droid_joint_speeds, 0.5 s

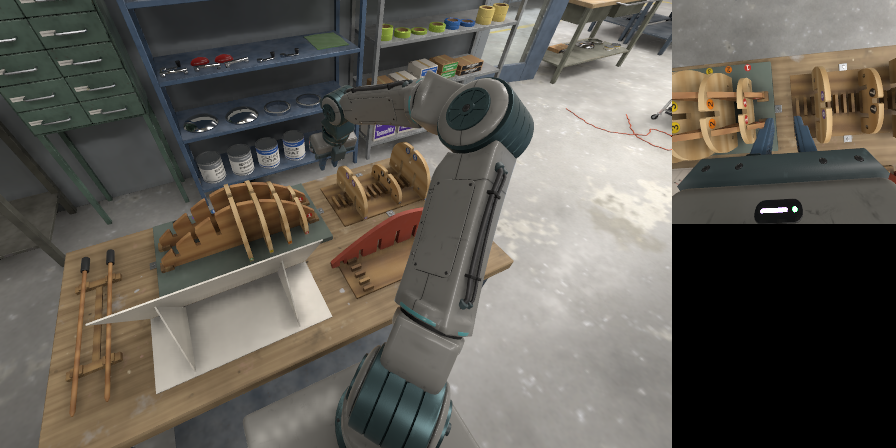R joints 54 48 59 90 -50 47 17, 669 -160 1067, 35 1 -94, 2 -100 -1, 28. Torso joints 599. Base. Camera -4 118 1610, 62 -28 -74, -41 -91 0

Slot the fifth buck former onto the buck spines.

[0.30, 0.21, 0.05, -0.27, 0.04, 0.12, -0.50, 0.75, 0.000, 0.000, 0.000, 0.000]
